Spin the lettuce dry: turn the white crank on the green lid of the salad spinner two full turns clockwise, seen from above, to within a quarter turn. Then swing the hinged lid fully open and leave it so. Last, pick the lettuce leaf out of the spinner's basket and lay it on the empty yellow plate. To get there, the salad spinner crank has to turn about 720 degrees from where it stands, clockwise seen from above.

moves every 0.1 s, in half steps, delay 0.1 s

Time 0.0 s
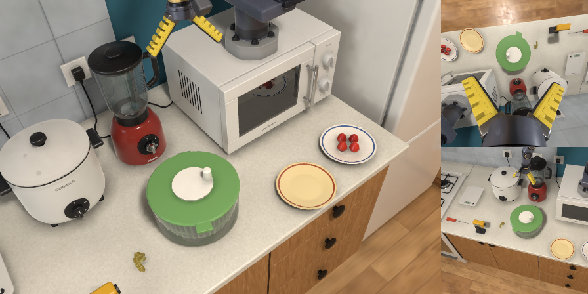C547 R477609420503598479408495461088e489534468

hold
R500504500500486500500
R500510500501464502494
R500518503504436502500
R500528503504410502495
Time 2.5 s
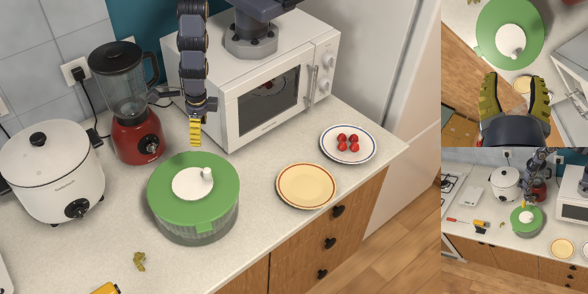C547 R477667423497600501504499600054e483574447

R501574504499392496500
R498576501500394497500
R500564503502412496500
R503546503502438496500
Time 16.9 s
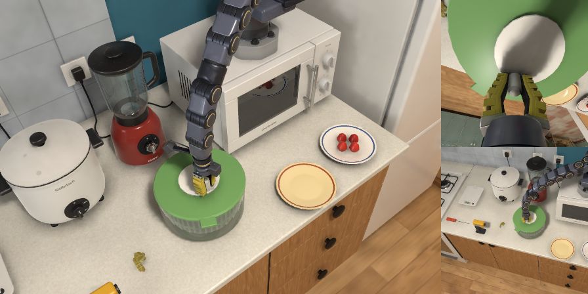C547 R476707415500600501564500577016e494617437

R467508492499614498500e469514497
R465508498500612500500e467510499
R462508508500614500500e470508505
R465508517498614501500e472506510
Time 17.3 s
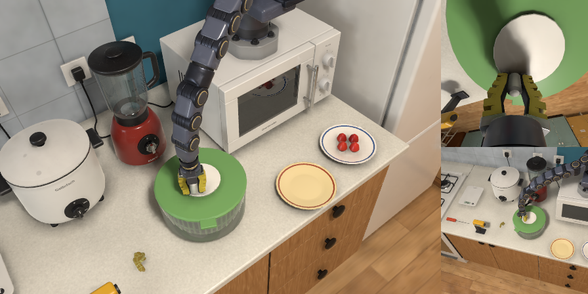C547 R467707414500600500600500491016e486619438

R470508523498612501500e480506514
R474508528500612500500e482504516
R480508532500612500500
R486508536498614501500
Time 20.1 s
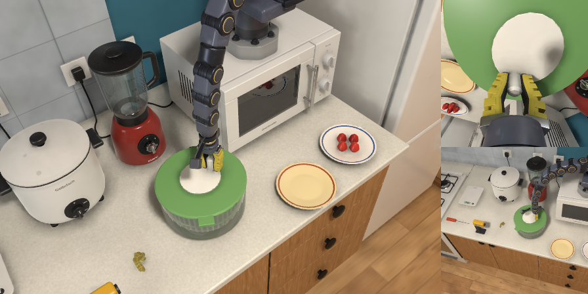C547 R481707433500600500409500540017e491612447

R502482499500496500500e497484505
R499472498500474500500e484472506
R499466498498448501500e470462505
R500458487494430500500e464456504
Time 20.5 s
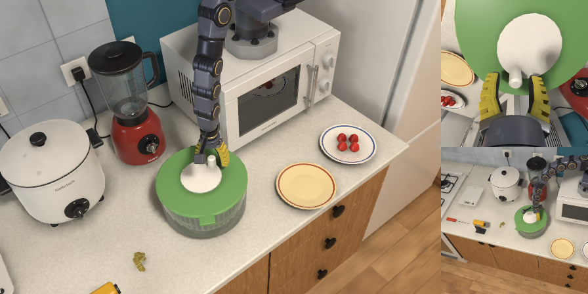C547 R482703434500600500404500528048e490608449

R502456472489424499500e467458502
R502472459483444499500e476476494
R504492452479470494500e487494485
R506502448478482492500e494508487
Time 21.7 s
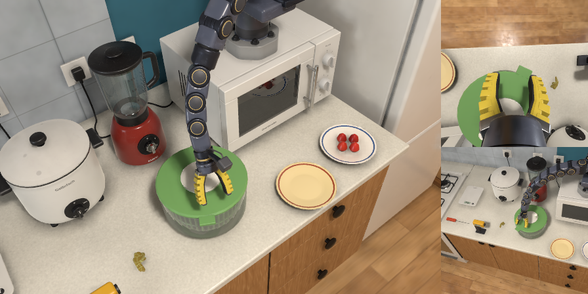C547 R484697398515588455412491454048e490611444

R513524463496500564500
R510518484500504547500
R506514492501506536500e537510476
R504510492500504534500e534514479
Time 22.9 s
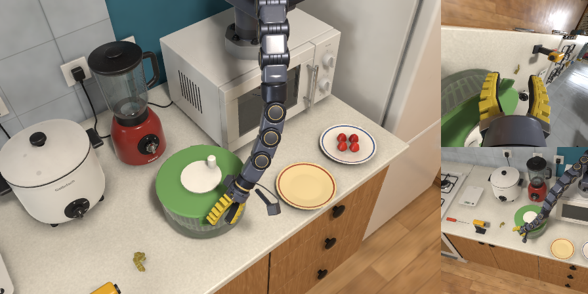C547 R488705388446573459442432455048e520627433

hold
R489512499
R477524498
R471530496
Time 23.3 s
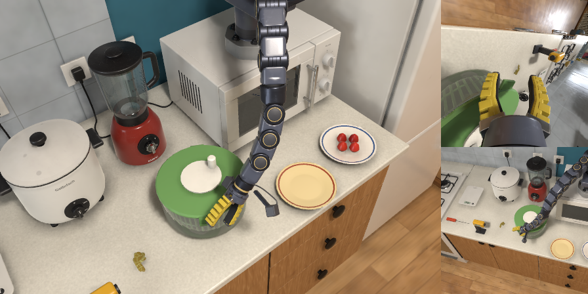C547 R486707388446573459442432455048e519628433

R472530495
R473532499
R479522497499500498490
R487500500499504496500
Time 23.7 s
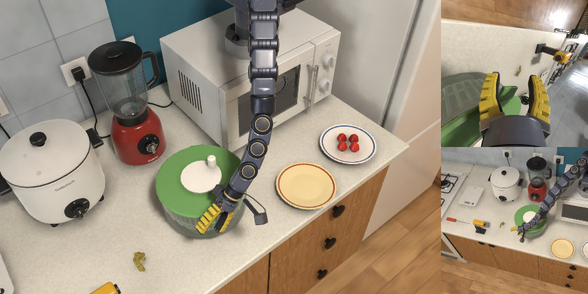C547 R480714387446573458442432456048e514636434

R493476504499508493500
R492452506498516488500
R492432512496522483500
R490414522495530478500
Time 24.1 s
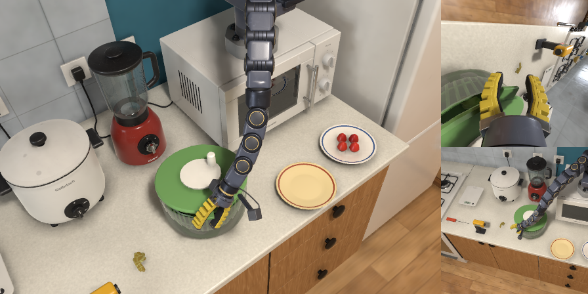C547 R478705389448577463432437464040e511625432

R487402532495536475500
R486396546494540474500
R484396558494542474500
R484402568495544473500
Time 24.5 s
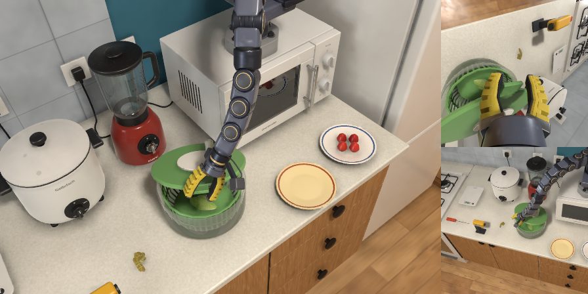C547 R476683399455585472414450489040e504597434

R484410577496544474500
R484416587496546474500
R484424595495546475500
R482432602496546477500
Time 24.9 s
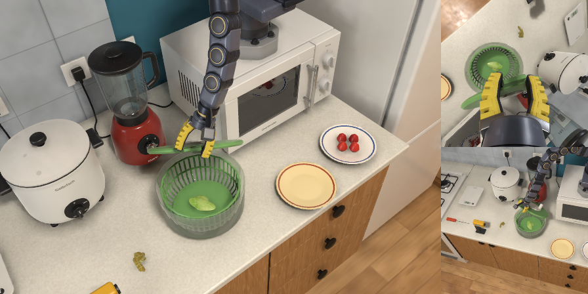C547 R473664417465592482408469522041e491574447

R481442608499548477500
R483454614499548477500
R485462615499546477500
R482470615500546479500
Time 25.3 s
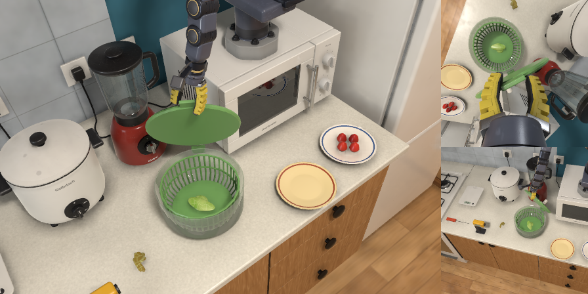C547 R471654438475596489415483550040e479564461

R482480609500544482500
R487492603501542483500
R490498590503536485500
R492502575502530487500
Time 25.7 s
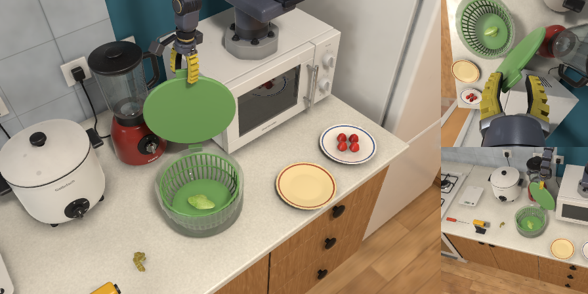C547 R468651463487599496435495576040e463559487

R495504559502524490500
R495504541502518493500
R498504525500510494500
R499502511500504497500
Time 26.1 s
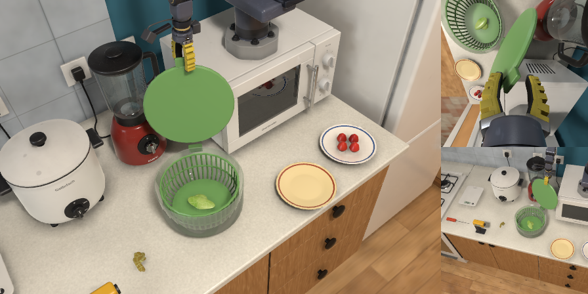C547 R467651473493600498446498584040e459560496

hold
R500500500
hold
R501498502500500500510
R504486502
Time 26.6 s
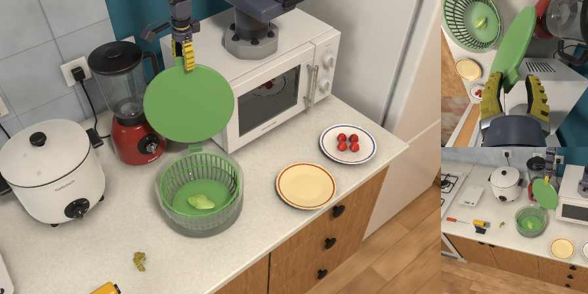C547 R467652473493600498447498584040e459560496

R508470501500500500508
R510462497
R511460491
R512470471
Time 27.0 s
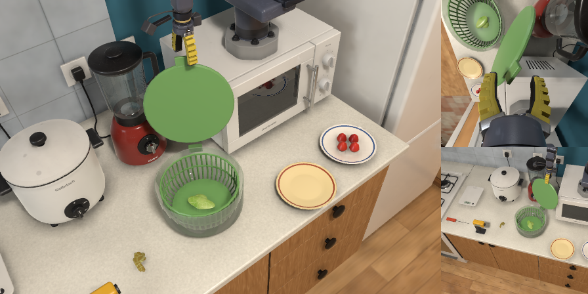C547 R469645473493600498446498584054e461556501

R507484449500500503500
R488498424498504510500
R464508405496506517500e517506415
R449514394492504522500
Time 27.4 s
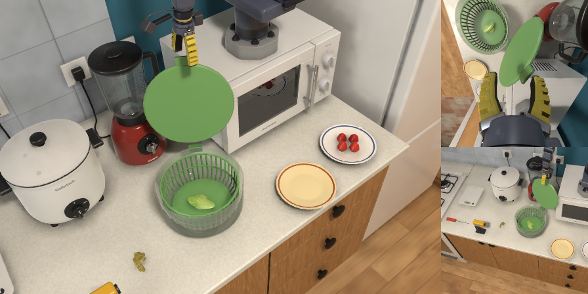C547 R469642462490599498447497585054e462557495

R440518389489500527500
R434524388486496530500
R434534391483488530500
R451560405482474525500
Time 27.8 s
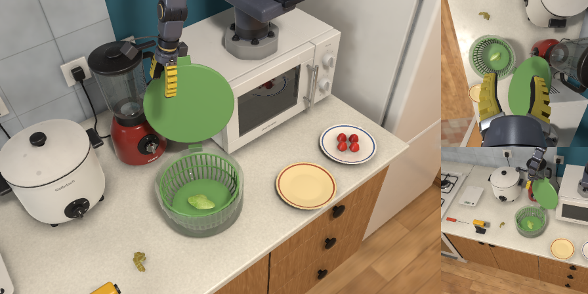C547 R456646439472596492449493586054e467560473

R478586422484460516500
R518608456491454502500
R548616488499454490500
R563616512507456486500
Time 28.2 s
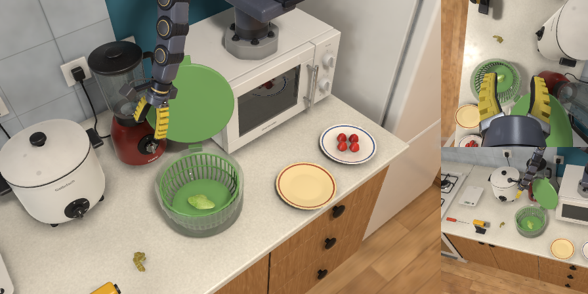C547 R451664423465590474430494571054e470575458

R570612527513462484500
R571606537516468484500
R569604538518470484500
R562600534518472487500
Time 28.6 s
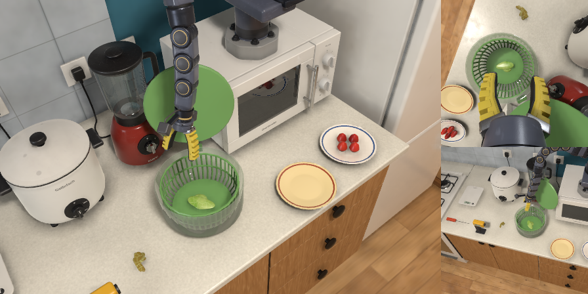C547 R468691428486596476411498545054e473599453

R553598526515478490500
R530598511510488494500
R503592495
R495572488500500500500
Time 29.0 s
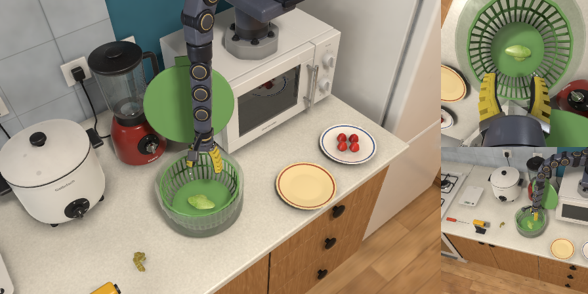C547 R476711432495599484405500533054e482613448

R497548490
R500526494
hold
hold
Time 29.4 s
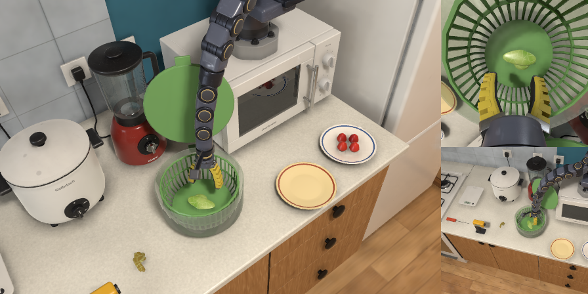C547 R475722430495599484405500533054e490626446

hold
R489516493497500500503
R478534487493500498504e504544505
R473544481490500498500e493556504
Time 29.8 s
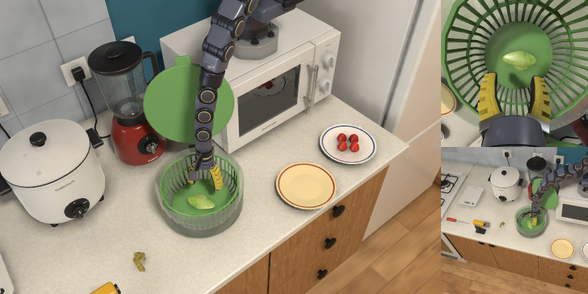C547 R475724430494598483405500533057e491628446

R472550476489500499500e474556501
R480548483492500499500e459546498
R491542492e456534498
R497528497e464522501
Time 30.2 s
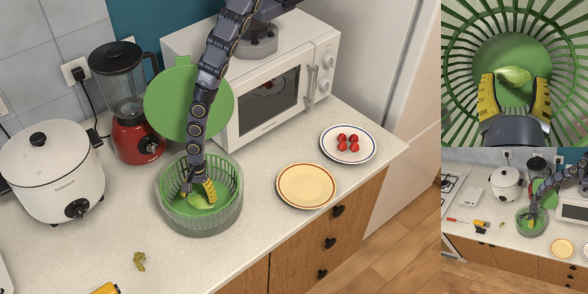C547 R469735426495597476406503533060e483641446

R500516500499500498500e474512504
R500510500e485508504
Re496502501
R500502500500500500497
